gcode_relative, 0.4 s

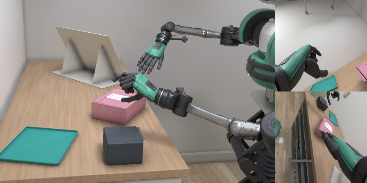R 468 -334 983, 12 -7 -99, 40 92 -2, 30, tips 56 104 74, 27 143 97, 4 154 102, -18 145 97, -40 123 85. L 581 134 1037, 86 -28 -42, -43 3 -90, 39, tips 15 -9 124, 15 -84 125, 6 -43 74, -10 -40 66, -21 -39 59. Base. Camera 472 1245 1403, 4 -95 -31, -100 -6 5

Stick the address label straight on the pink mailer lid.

T1 G91 G1 X0.0 Y0.0 Z0.0 A0.0 B0.0 C0.0 S29.7
